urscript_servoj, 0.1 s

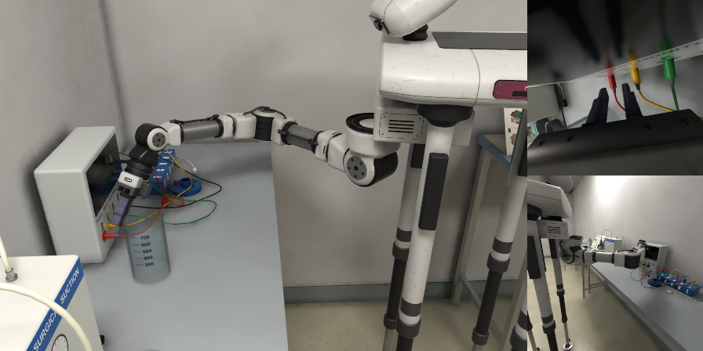R joints 36 91 -81 92 96 -62 46, 841 210 86, 27 53 -80, 23 -84 -48, 24. Torso joints 570. Base. Camera 254 1060 688, 21 -87 -45, -97 -23 -2
servoj([0.6301, 1.5858, -1.4214, 1.6023, 1.6755, -1.0840, 0.8033])
rq_move(199)
set_torso([0.570])
set_base([0.000, 0.000, 0.0000])

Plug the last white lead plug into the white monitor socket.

servoj([0.7143, 1.6207, -1.3888, 1.6312, 1.7315, -1.1588, 0.6058])
rq_move(192)
set_torso([0.571])
